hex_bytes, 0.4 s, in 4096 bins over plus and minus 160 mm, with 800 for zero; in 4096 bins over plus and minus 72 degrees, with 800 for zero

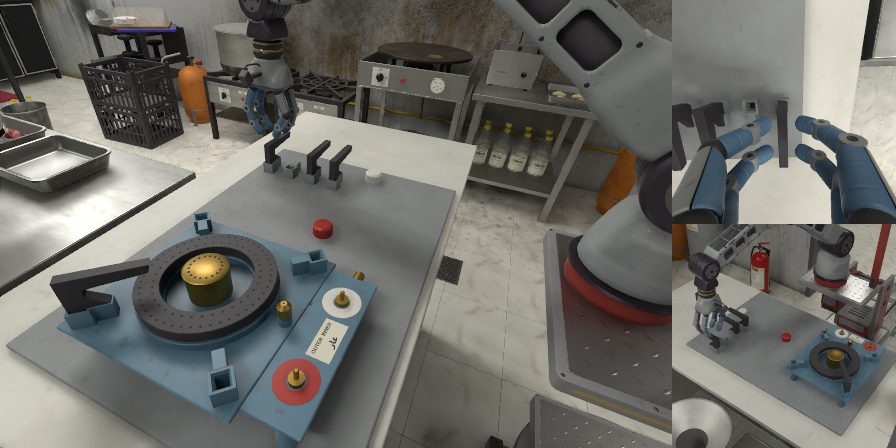R -132 306 776, -1 100 0, -91 -1 42, 25, tips 18 -20 146, 18 21 147, -18 20 147, -18 -21 147. Base. Camera 417, 3 59 80, 100 -4 0

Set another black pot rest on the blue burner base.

7F87ED920800800800D478008218008007CD7FB8007CA7FB80082B800800800800
